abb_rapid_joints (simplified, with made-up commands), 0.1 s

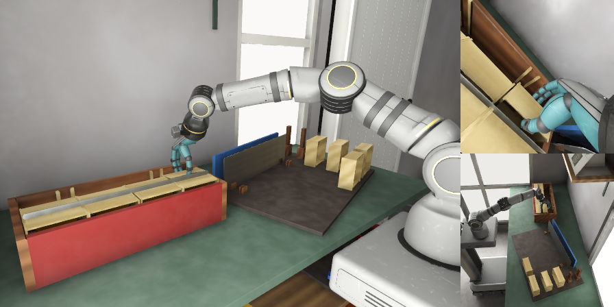R joints -4 58 43 58 -59 55 49, 621 232 126, -13 -1 -99, 99 0 -13, 43, tips 13 11 104, 20 67 105, 5 67 106. Torso joints 584. Base. Camera -74 631 428, 74 -60 -30, -62 -78 2
MoveAbsJ [-3.6,57.8,43.1,57.6,-59.3,55.5,49.3], v10, fine, tool0;
g_MoveTo 43.0;
Set_thumb [13.1,11.1,104.3];
Set_index [20.1,66.7,105.5];
Set_middle [5.4,66.7,105.6];
Set_torso [583.8];
Set_base [0.0,0.0,0.0];

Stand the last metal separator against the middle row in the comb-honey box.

MoveAbsJ [-3.7,57.6,43.6,56.3,-58.5,56.9,48.1], v60, fine, tool0;
g_MoveTo 44.3;
Set_thumb [13.1,10.5,104.3];
Set_index [20.1,67.6,105.5];
Set_middle [5.4,67.7,105.6];
Set_base [0.1,0.2,0.0];
